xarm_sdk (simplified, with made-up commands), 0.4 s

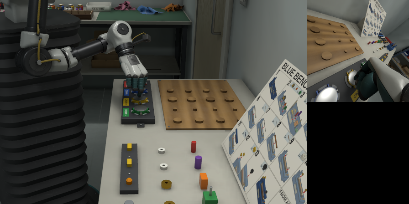R 234 -374 44, 0 0 -100, 1 -100 0, 0, tips 21 44 80, 17 47 124, 6 44 74, -10 40 66, -22 39 59. Base. Camera -411 -1452 551, 50 77 -39, 84 -54 2
arm.set_servo_cartesian([234.0, -373.5, 44.3, 179.9, -0.2, 0.4])
arm.set_gripper_position(0)
arm.move_thumb(21.1, 44.0, 80.3)
arm.move_index(17.3, 47.0, 124.3)
arm.move_middle(6.1, 44.0, 74.2)
arm.move_ring(-10.2, 40.4, 66.0)
arm.move_little(-22.5, 38.5, 59.4)
base.move(0.0, 0.0, 0.0)

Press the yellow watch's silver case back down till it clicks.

arm.set_servo_cartesian([232.5, -373.3, 32.8, 179.9, -0.3, 0.3])
arm.move_thumb(21.8, 44.6, 80.2)
arm.move_index(17.3, 47.9, 124.2)
arm.move_middle(6.1, 43.8, 74.6)
arm.move_ring(-10.2, 40.2, 66.8)
arm.move_little(-22.5, 38.5, 59.3)
